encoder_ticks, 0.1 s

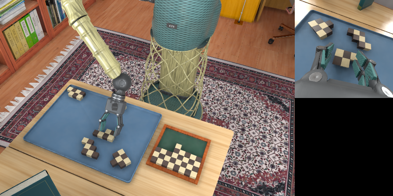R joints 113 24 42 108 45 49 110, 841 -75 53, 68 0 -74, 0 -100 1, 67. Torso joints 633. Camera 1443 337 1057, -63 -24 -74, -37 93 2
3330,2318,2529,3275,2555,2608,3298,67,633

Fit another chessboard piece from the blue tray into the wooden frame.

3323,2318,2529,3273,2546,2609,3303,67,633
